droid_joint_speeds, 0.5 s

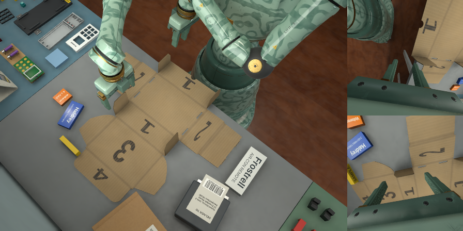R joints 59 10 -51 67 86 -122 -9, 553 -104 98, 1 0 -100, -100 -2 -1, 100. L joints 45 -5 -85 107 84 -139 59, 260 -103 92, 17 -6 -98, 99 -1 17, 40. Torso joints 356. Base. Camera 791 317 935, -32 -26 -91, -65 76 1

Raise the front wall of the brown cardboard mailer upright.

[-0.14, -0.10, -0.07, -0.38, -0.42, 0.57, -0.44, 0.09, -0.12, 0.01, -0.11, -0.31, -0.59, 0.56, -0.48, 0.64, 0.000, 0.000, 0.000, 0.000]
